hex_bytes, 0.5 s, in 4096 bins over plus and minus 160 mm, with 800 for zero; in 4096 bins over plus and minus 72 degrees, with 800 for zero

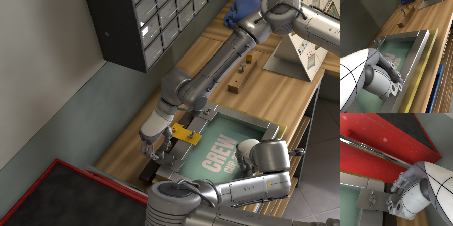R -143 1024 800, 0 100 0, -80 0 -60, 26, tips 15 29 134, 26 72 136, 7 72 135, -11 44 71. L 135 1048 734, 0 100 1, 36 1 -93, 0, tips 18 -46 133, 24 -56 134, 6 -58 134, -11 -61 131. Base. Camera 1926, -8 73 68, 99 11 0

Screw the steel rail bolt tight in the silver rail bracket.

7F97FD8077FA7FD7C8BF78008008008008008008008008008008008008057FB801800800800FCC7FF82A80280C7F7801800800800800800800800800800
